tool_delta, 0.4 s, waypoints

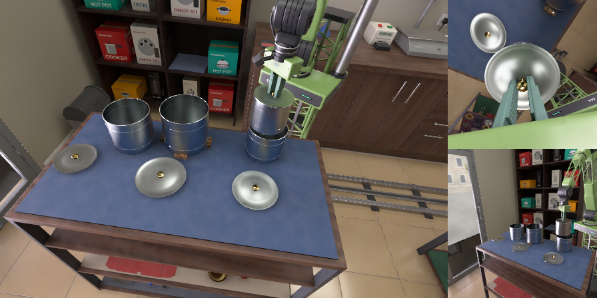R 187 423 650, 0 100 0, -57 0 82, 18. Base. Camera 1610, 4 72 69, 100 -6 0

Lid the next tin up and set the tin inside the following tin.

R479506514500500500483 B500500500
